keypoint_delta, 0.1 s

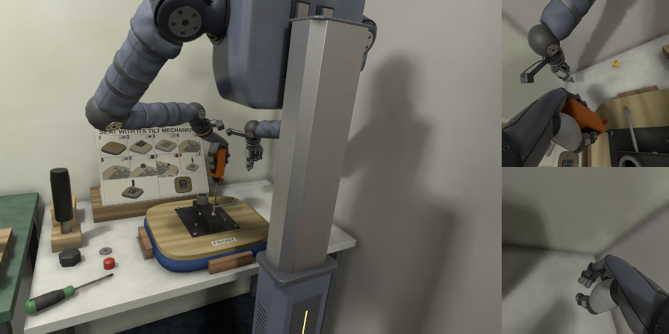R 29 437 1329, 0 100 0, 13 0 99, 16, tips 15 31 124, 24 63 125, 6 62 125, -10 40 66, -21 40 59. L -92 362 1094, 3 100 -2, -62 0 -78, 36, tips 16 -21 124, 22 -72 125, 4 -71 125, -12 -68 121, -28 -68 109. Base. Camera 589, 3 31 95, 100 -8 0

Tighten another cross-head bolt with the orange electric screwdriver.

R500500500501500504499499495t500499500i500500500m500500500r500500500l500500500 L501503499508500512490500489t504458483i499525492m501513496r500504499l500500500 B500500500
